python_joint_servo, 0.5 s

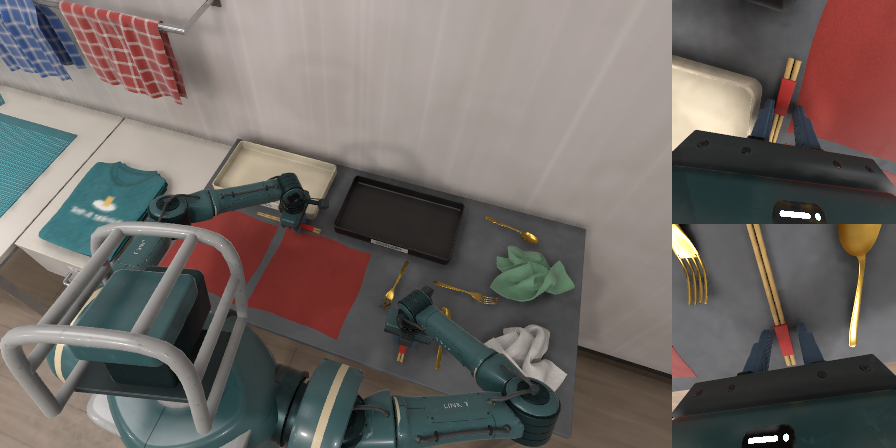R joints 80 69 -110 120 -108 67 54, 348 -297 12, 0 0 -100, 2 -100 0, 36. L joints 76 14 -95 58 78 -72 -43, 586 90 16, 11 0 -99, -99 -1 -11, 27. Torso joints 445. Base. Camera -62 -287 1122, 52 21 -83, 34 -94 -3
right.servo_j([1.402, 1.200, -1.916, 2.088, -1.891, 1.174, 0.943])
right.gripper.move(0.036)
left.servo_j([1.332, 0.244, -1.653, 1.017, 1.364, -1.253, -0.743])
left.gripper.move(0.027)
torso.move(0.445)
base.move(0.000, 0.000, 0.000)

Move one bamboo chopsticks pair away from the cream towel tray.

right.servo_j([1.397, 1.194, -1.918, 2.084, -1.899, 1.171, 0.954])
right.gripper.move(0.023)
left.gripper.move(0.020)
